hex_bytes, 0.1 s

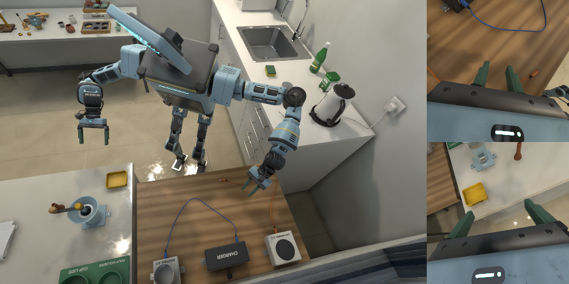R -535 891 579, -1 70 -71, -100 -1 1, 110. L 233 958 370, -49 77 -41, -66 -2 75, 36. Base. Camera 1044, 6 82 56, 100 -7 0

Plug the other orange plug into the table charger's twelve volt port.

80080080080080080000280488C81D76C80B8BAAC1800800800
